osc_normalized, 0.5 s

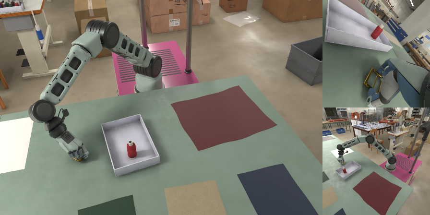R 884 -452 852, 1 1 -100, 69 72 1, 28, tips 13 12 91, 13 68 91, 5 37 60, -8 34 53, -18 33 48. Camera 1642 -266 1672, -75 14 -65, 22 98 -4

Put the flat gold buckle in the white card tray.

[-0.002, 0.003, 0.094, 0.000, 0.000, 0.000, 0.68, 0.000, 0.000, 0.000, 0.000, 0.000, 0.000, 0.006, 0.000, -0.020, 0.001, -0.002, -0.023, 0.003, 0.005, -0.021]
